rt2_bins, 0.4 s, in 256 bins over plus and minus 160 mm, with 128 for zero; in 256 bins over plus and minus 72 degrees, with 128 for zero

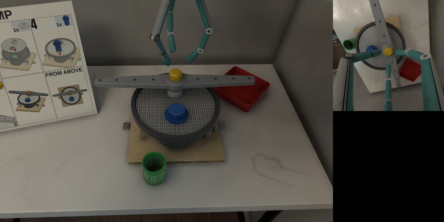R 543 -251 213, 0 0 -100, 72 -69 0, 43, tips 0 -28 200, 24 14 200, -24 14 200. Base. Camera 70 -225 560, 66 -1 -75, 0 -100 1

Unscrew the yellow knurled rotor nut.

0 126 108 128 129 128 127 192 128 128 128 128 128 128 128 128 128 127 142 130
